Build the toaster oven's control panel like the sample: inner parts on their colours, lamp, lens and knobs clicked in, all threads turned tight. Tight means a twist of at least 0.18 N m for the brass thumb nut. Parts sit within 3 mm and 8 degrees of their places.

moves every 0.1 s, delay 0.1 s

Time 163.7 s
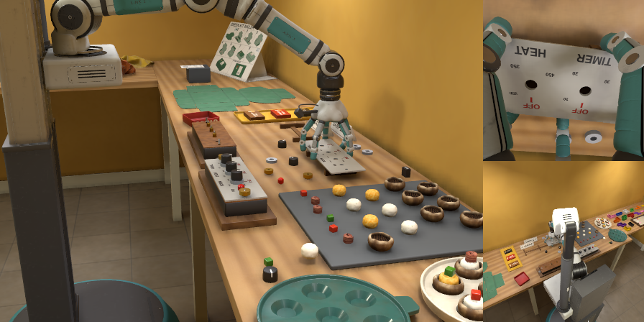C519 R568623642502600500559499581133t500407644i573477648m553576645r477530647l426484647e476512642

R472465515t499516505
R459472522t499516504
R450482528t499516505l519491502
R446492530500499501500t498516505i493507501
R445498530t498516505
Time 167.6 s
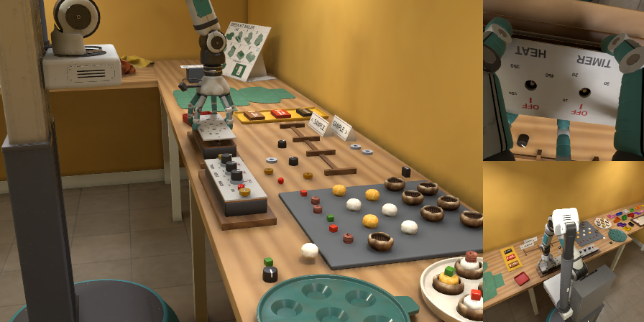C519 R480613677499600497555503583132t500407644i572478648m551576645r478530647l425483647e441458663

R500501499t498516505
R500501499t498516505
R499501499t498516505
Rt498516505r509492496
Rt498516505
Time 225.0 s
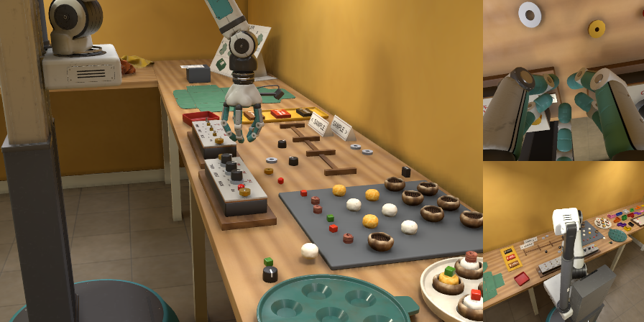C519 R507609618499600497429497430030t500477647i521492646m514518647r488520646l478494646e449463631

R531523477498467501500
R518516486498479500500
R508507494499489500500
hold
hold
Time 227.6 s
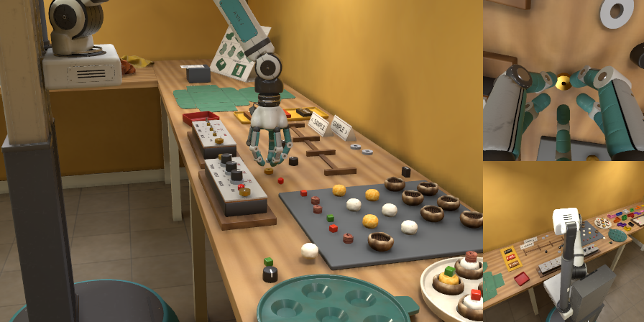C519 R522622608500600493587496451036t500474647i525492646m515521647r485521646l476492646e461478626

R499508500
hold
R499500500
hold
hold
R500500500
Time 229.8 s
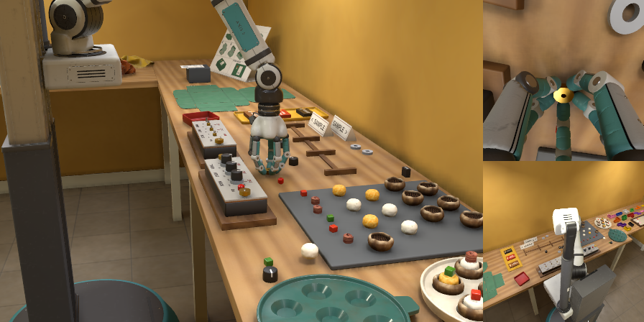C519 R522627608500600492587496452022t500481647i519494647m511516648r489515647l482494647e463482626

Rt500505497i495502497m496493496r503496497l506502496
Rt500509496i491503494m493490493r505493494l511504494
R499497500t500511495i488504493m491487492r507490493l513504493
R500491500
R499482501500499500500m492488493r506491495
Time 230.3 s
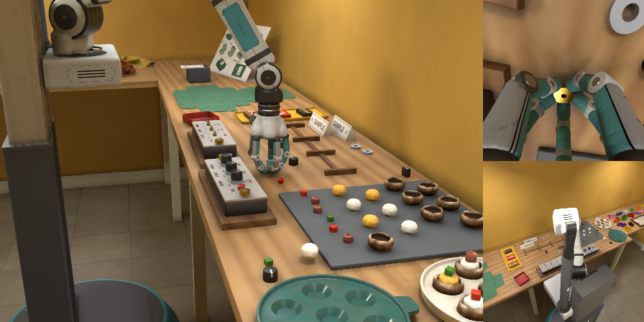C519 R522627608500600492588496452020t500482646i517494646m511515647r490514646l483494646e463482626

R497472504500495501500t500509496
R493465511501485501500
R488463520501471502500
R483467529501460503500
R479475536502452504500
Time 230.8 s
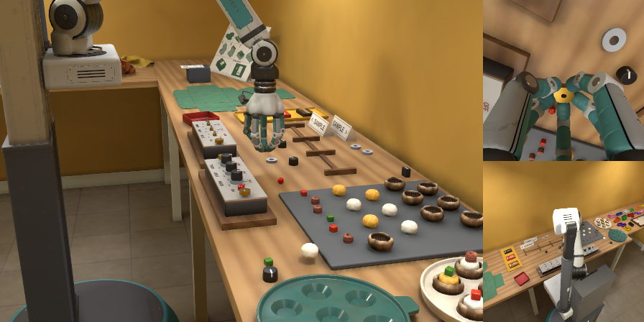C519 R518611614500600493598499481020t500482647i517494646m511515647r490514646l483494646e456471629

R477485539502449504500
R477494540502448503500
R477498540503448503500
R477499540503447503500
R477499540503447502500
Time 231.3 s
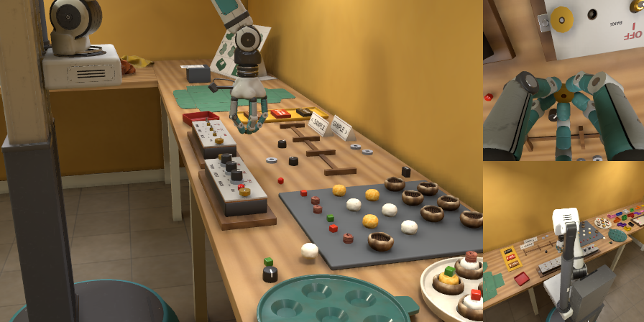C519 R506605635499600496572503569020t500482647i517494646m511515647r490514646l483494646e448461639

R476500540503448502500
R477499540503448502500l511505494
R477499540503448501500
R477499540503448501500
R476500540504447501500
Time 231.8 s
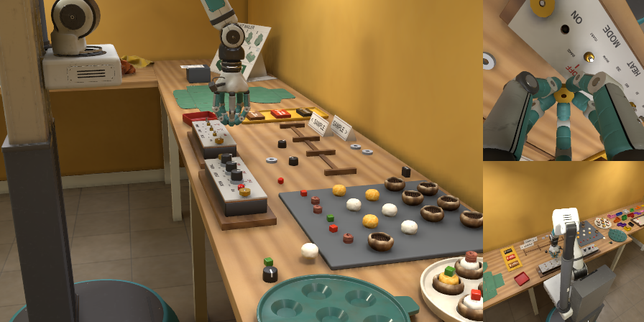C519 R494606657498600499482500598020t500482647i517494646m511515647r490514646l483494646e442456649

R477499540504447501500
R477499539504448500500
R477499539504448499500
R477499539504448499500
R479499536504450499500
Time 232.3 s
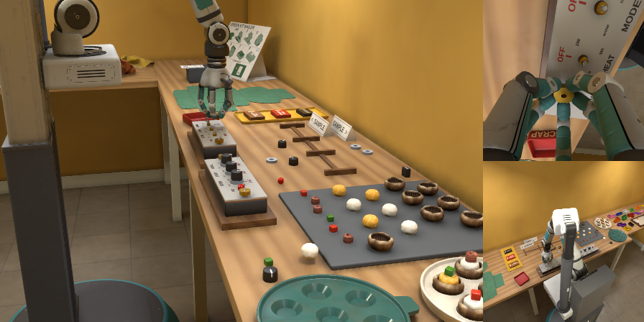C519 R481606679497600503408496540020t500482647i517494646m511515647r490514646l483494646e437454659

R481499531504454500500
R486500523503465500500
R491502514502479499500
R495502506500490499500
R498501501
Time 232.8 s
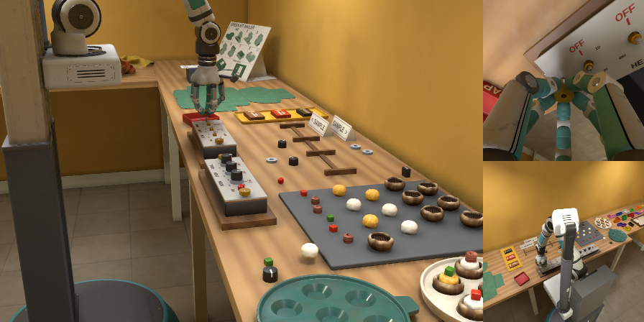C519 R474606693496600504403497477020t500482647i517494646m511515647r490514646l483494646e434454667

hold
R500499499
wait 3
R500500499
R500502499
R500503499
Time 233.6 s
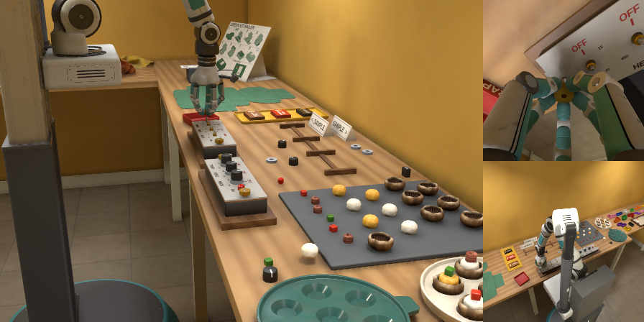C519 R474607693496600503403497476020t500482647i517494646m511515647r490514646l483494646e434454668

R500503499
R500503498
R499503498
R499503499
R499503499
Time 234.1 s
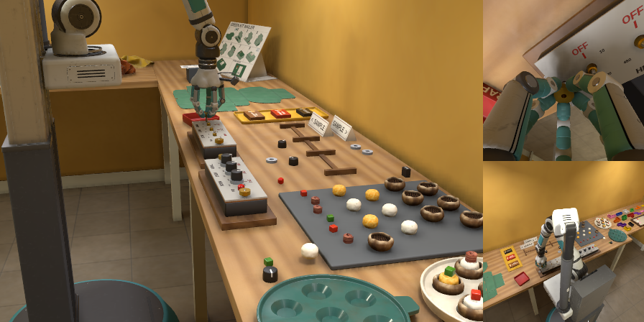C519 R474609693496600503403497476020t500482647i517494646m511515647r490514646l483494646e435456668

R500503499
R500504499
R500504499
R500503499
R500501499
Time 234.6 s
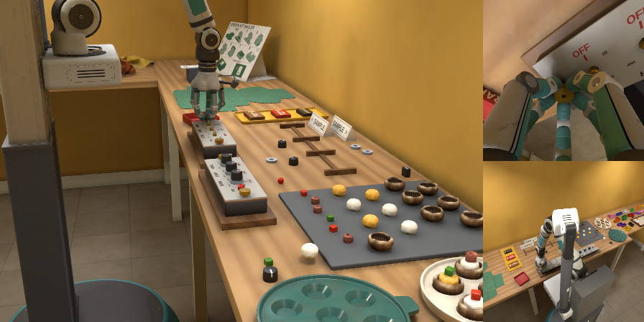C519 R474611693495600503403496476020t500482647i517495646m511516647r490514646l483495646e437457669

hold
hold
R500500497503520500500t500510495i487503494m492486492r506489494l512504494
R500500497503541500500i487503493l513504493
R499500498501549500500m492485491
R499500498500549501500r507489493
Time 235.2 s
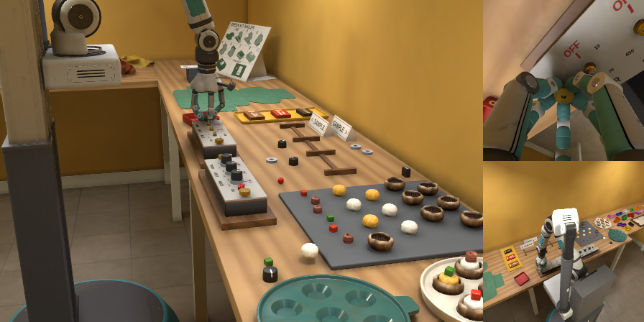C519 R474612693497600507400497504020t500483647i517495646m511516647r489515646l483495647e437457668

R499500498500548500500
R499500498500545500500
R499500498500543500500
R500500498500542500500
R500500499500540500500
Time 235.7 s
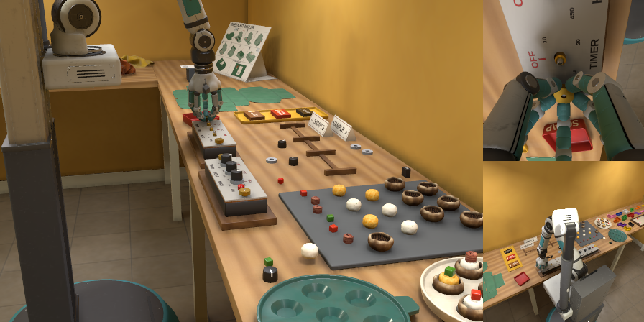C519 R474612693503600507438496578020t500483647i517495646m511516647r490515646l483495646e436456669

R500500499500539500500
R499500498500539500500m490486492
R499500498500539500500
R500500498500539500500
R500500498500539500500
